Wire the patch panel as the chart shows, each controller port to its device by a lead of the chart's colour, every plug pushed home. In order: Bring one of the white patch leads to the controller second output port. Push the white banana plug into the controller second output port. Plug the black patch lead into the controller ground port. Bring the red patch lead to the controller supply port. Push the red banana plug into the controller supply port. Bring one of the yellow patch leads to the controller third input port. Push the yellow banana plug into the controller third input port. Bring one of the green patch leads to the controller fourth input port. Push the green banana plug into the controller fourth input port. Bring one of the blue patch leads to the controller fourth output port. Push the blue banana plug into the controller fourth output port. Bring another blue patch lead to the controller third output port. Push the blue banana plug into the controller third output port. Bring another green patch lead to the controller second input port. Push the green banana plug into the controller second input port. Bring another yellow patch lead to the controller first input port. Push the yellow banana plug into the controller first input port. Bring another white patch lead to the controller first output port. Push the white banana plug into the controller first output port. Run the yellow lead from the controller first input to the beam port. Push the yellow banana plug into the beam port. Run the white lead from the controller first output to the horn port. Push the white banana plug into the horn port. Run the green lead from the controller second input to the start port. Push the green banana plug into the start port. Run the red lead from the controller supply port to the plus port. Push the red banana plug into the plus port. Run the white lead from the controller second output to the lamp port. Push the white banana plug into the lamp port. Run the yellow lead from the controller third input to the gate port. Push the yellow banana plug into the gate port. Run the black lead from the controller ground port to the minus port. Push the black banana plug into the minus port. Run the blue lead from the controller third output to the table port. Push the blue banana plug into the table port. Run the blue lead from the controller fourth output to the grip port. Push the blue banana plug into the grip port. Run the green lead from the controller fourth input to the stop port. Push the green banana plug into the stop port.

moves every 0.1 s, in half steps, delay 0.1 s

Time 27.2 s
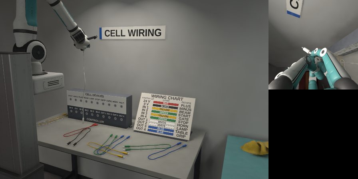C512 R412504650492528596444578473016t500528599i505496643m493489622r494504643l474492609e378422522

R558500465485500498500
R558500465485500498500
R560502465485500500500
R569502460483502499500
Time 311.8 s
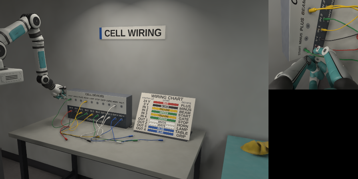C512 R362606680549569554419558500021t500528598i513495646m493489621r492511647l474492609e326463630

R527492396498568501500
R526496402498568501500
R526498406499568498500
R524500409498570499500
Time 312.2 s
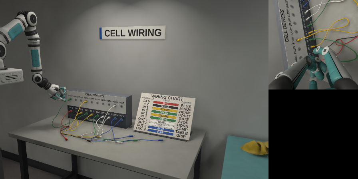C512 R368605661566569528426558534021t500529598i513495646m493489622r492511647l474492609e323461630

R525508411498570501500
R526516415501570502500
R527530417500568500500
R524544420498568501500
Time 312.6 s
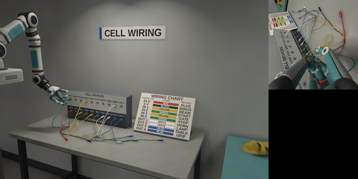C512 R373607641571570492451557566021t500528598i513495646m493489622r492511647l474492609e323462631

R524558428499568502500
R524572434501568502500
R522586437500568500500
R520596442500564500500
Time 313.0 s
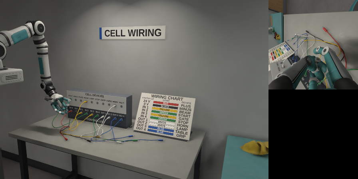C512 R378622625558570458489557581021t500528597i513495646m493489622r492511647l474492609e333475634

R518598450501554502500
R515592460502540501500
R507574475502520499500
R503554489
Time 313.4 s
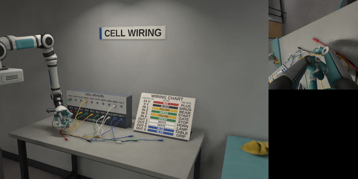C512 R381642615539570440519557580021t500528598i513495646m493489622r492511647l474492609e346496635

R501528496
hold
R500498500501500502500
hold
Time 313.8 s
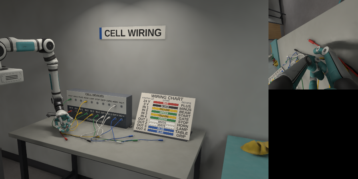C512 R381648615538570440519557580021t500528597i513495646m493489622r492511647l474492609e347504635

hold
hold
R500510485502496499500
R501522470502492499500
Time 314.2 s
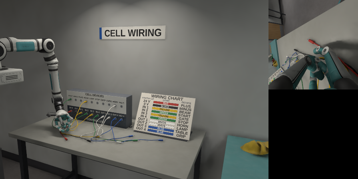C512 R381648615539571441519557580021t500528598i513495646m493489622r492511647l474492609e347503635

R502536460500490500500
R503542461500490500500
R503534474
R501520489502496499500
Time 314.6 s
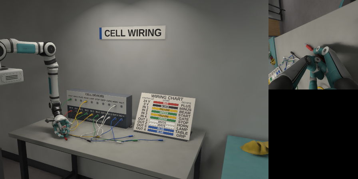C512 R381656607542571443513557581021t500528598i513495646m493489622r492511647l474492609e349509634

R501508496
Ri504503502r502505502
R501504496i505506503r503509503
Ri506509503r504512504
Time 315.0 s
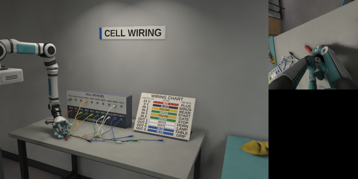C512 R381657607543571444512557581020t500528598i511493645m493489622r490508645l474492609e350511634

Ri507508503r504513504
Ri510508504r503514504
Ri513507504r503514504
hold
Ri490504495r507494497
Ri488505492r509490492
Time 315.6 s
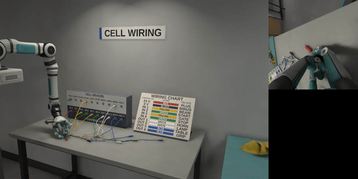C512 R381657607544570444513557581020t500528598i511495646m493489622r491510646l474492609e350511634

hold
Ri495502496r505496496
Ri496502497r504497497
Ri491505493r508493494
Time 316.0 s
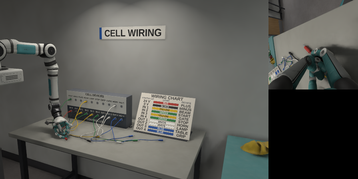C512 R381658607543571444512557582017t500528598i505496643m493489622r493504643l474492609e350512634

Ri490505493r508493493
hold
Ri490505493
hold
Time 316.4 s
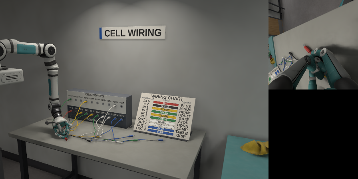C512 R381658607543571444512557582017t500528598i504496643m493489621r493503643l474492609e350512634

hold
hold
R499480498
R500458500502498499500
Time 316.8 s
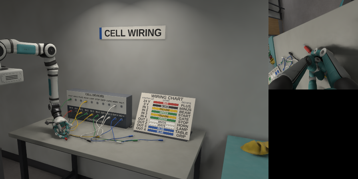C512 R381658607543571444512557582016t500528598i504496642m493489622r493503643l474492609e350512634

R500432508502484499500
R496410516500468500500
R494396523498452501500
R494390529498440499500
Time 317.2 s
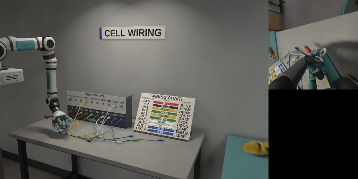C512 R381644609550571451502556583017t500528598i504496642m493489622r493503643l474492609e347497635

R493394531499434498500
R495402533500434500500
R497412539500434500500
R497422545499432498500
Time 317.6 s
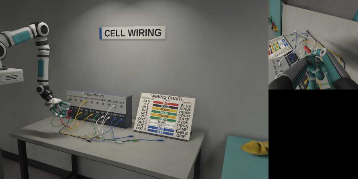C512 R380621617567571478464556574016t500528598i504496642m493489622r493503643l474492609e340475631

R495434558499432498500
R496448568499434498500
R496468576500434500500
R497486585502432499500
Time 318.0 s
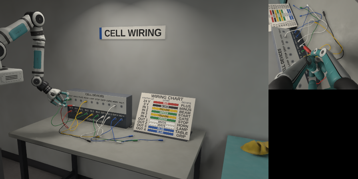C512 R379607630569571513433557547017t500528598i504496642m493489622r493503643l474492609e337461624

R498496590502432499500
R498504595502432499500
R498512603502432499500
R501522606500434500500
